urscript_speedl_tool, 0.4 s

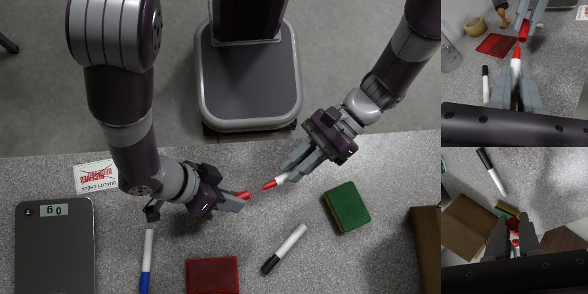R 26 836 29, 68 71 -18, -43 58 69, 17. L 137 833 84, -67 41 -62, -46 43 78, 15. Camera 968, 0 99 16, 100 0 0

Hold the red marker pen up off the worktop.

speedl(in_tool([-0.006, 0.000, 0.004, 0.00, 0.00, 0.01]), a=5) # right
rq_move(255) # right
speedl(in_tool([0.000, -0.001, -0.004, -0.01, 0.00, 0.01]), a=5) # left
rq_move(255) # left
